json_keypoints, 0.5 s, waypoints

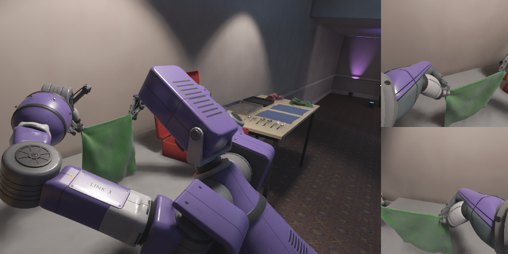R 586 -287 280, 19 55 -81, 98 -20 8, 0, tips 15 43 124, 22 51 126, 4 44 122, -12 47 122. L 626 -48 281, -8 -57 -82, -96 25 -9, 0, tips 18 -44 124, 22 -57 128, 5 -44 122, -13 -47 122. Base. Camera -65 598 604, 38 -87 -31, -90 -42 9
{"right": {"points": [563.3, -353.4, 377.9, 575.8, -285.1, 279.5, 595.3, -289.2, 281.2], "thumb": [15.0, 42.5, 124.1], "index": [22.3, 51.3, 126.0], "middle": [4.4, 44.1, 122.4], "ring": [-12.0, 46.9, 121.9]}, "left": {"points": [635.4, 20.0, 379.4, 616.6, -45.5, 280.1, 635.9, -50.6, 281.8], "thumb": [18.1, -44.0, 124.1], "index": [22.3, -57.4, 127.6], "middle": [5.0, -44.0, 122.1], "ring": [-12.6, -47.4, 121.7]}, "base": [0.0, 0.0, 0.000]}

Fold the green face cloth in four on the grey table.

{"right": {"points": [541.6, -349.6, 349.0, 554.2, -281.3, 250.7, 573.7, -285.4, 252.3], "thumb": [22.4, 86.0, 95.1], "index": [17.1, 21.4, 109.0], "middle": [5.3, 35.9, 117.1]}, "left": {"points": [614.2, 24.3, 350.7, 595.6, -41.5, 251.7, 614.9, -46.6, 253.4], "thumb": [22.5, -87.4, 95.1], "index": [18.0, -21.7, 109.6], "middle": [5.0, -37.5, 118.0]}, "base": [0.0, -0.1, 0.000]}
